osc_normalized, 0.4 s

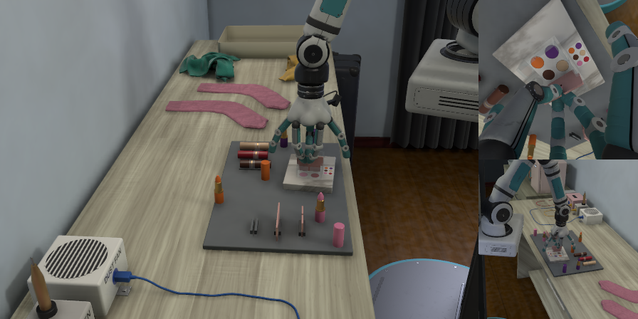R 365 255 854, -2 9 -100, -27 96 10, 1, tips 0 -5 145, 90 -29 145, 5 8 147, -6 8 147, -90 -29 145. Camera 0 1263 1435, 42 -77 -48, -89 -46 -3

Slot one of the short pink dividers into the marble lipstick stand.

[-0.004, -0.002, -0.021, 0.000, 0.000, 0.000, 1.00, 0.000, 0.000, 0.000, 0.000, 0.000, 0.000, 0.000, 0.000, 0.000, 0.000, 0.000, 0.000, 0.000, 0.000, 0.000]
